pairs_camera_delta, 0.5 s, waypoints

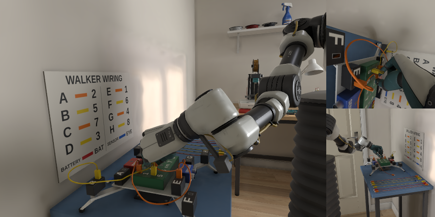R -22 143 503, -14 57 81, -95 16 -28, 0, tips 14 37 125, 15 59 127, 7 44 64, -10 41 57, -22 41 52. Base. Camera 324, -4 -99 -16

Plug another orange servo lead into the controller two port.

position x=+3 y=-13 z=+0 rotation rx=-15.0 ry=+5.7 rz=+6.3 thumb thumb_x=+2 thumb_y=+16 thumb_z=-5 index index_x=+3 index_y=-18 index_z=-6 middle middle_x=+0 middle_y=+1 middle_z=+0 ring ring_x=-1 ring_y=+3 ring_z=-1 little little_x=+0 little_y=+0 little_z=+0 | base forward=+1 left=+0 turn_left=+0.0
